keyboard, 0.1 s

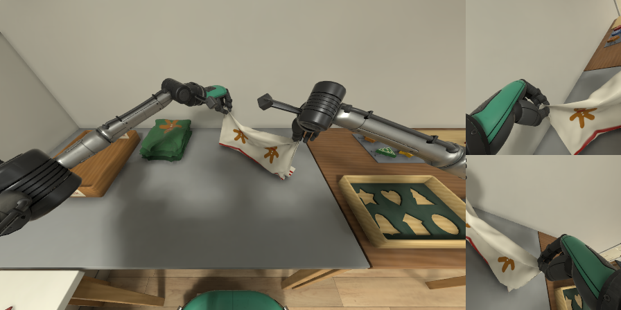R 193 297 375, 7 98 17, 43 -19 89, 0, tips 16 47 121, 20 54 125, 4 55 124, -13 51 122, -28 52 109. L -26 297 546, 29 90 33, -55 44 -71, 0, tips 17 -44 122, 22 -58 126, 4 -55 124, -13 -51 122, -28 -54 110. Base. Head 0 36. Camera 482, 0 70 71, 100 0 0

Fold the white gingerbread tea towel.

R> a8 f11 s8 L> a7 f11 s8
